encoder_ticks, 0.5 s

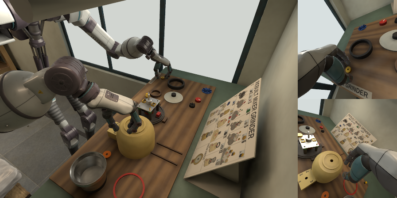R joints 66 46 -40 104 59 -75 10, 745 -216 196, 0 1 -100, 86 51 1, 27, tips 22 34 153, 33 82 155, 9 82 155. L joints 22 37 -6 120 9 -96 56, 595 405 36, -1 0 -100, -76 -65 1, 39, tips 22 -28 153, 34 -88 155, 9 -88 154. Torso joints 518. Base. Camera 1026 -508 629, -40 67 -62, 87 50 -2
2796,2576,1593,3235,2725,1197,2163,27,22,34,153,33,82,155,9,82,155,2303,2474,1975,3417,2151,951,2688,39,22,-28,153,34,-88,155,9,-88,154,518,0,0,2048

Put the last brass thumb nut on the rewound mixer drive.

2796,2575,1593,3235,2725,1197,2163,28,22,34,153,33,81,154,9,82,155,2299,2473,1974,3416,2149,956,2689,31,22,-32,153,34,-83,155,9,-83,154,518,0,0,2048
